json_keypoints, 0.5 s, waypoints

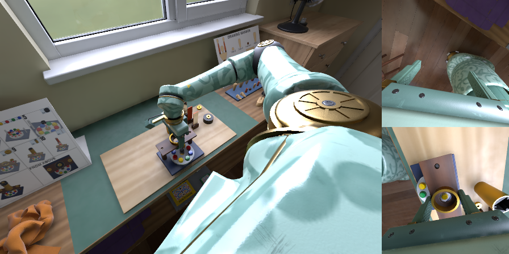R 396 -312 828, 1 -1 -100, 96 -27 1, 59. L 243 297 673, 0 0 -100, 0 -100 0, 110. Base. Head -52 49. Camera 131 -62 1326, 40 -52 -76, -79 -61 0
{"right": {"points": [395.6, -311.6, 948.2, 358.2, -301.5, 827.9, 434.6, -323.0, 828.5]}, "left": {"points": [243.6, 297.1, 792.7, 243.5, 232.1, 672.7, 243.5, 362.1, 672.7]}, "base": [0.0, 0.0, 0.000], "head": [-0.916, 0.862]}

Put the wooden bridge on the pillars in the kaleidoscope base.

{"right": {"points": [395.8, -311.9, 936.6, 362.5, -302.9, 816.3, 430.6, -322.0, 816.8]}, "left": {"points": [243.5, 297.0, 792.7, 243.4, 232.0, 672.7, 243.4, 362.0, 672.7]}}
